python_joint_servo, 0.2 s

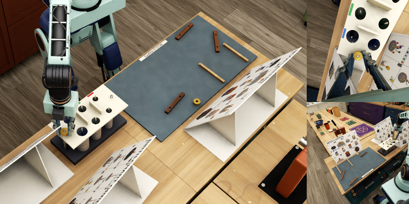R joints 44 45 9 69 -7 67 -170, 501 -389 143, 0 0 -100, 71 70 0, 27. Torso joints 406. Base. Camera 1296 -801 1539, -41 42 -81, 62 78 9
arm.servo_j([0.776, 0.784, 0.150, 1.207, -0.114, 1.161, -2.970])
arm.gripper.move(0.027)
torso.move(0.406)
base.move(0.000, 0.000, 0.000)

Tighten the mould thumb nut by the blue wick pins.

arm.servo_j([0.769, 0.783, 0.139, 1.207, -0.105, 1.160, -2.923])
arm.gripper.move(0.021)
